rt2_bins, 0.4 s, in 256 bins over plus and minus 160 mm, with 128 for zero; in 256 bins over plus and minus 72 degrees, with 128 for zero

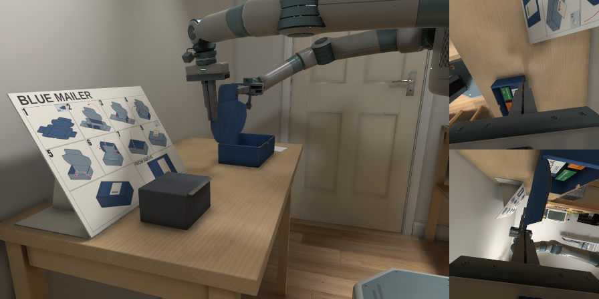R 760 -103 998, 8 100 -3, -100 8 -3, 2. L 778 116 927, -6 -15 -99, 99 -12 -4, 2. Base. Camera 441 1036 1055, 30 -92 -24, -95 -31 0

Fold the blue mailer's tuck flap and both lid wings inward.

0 116 129 123 123 78 131 255 128 128 128 128 128 128 255 128 128 128
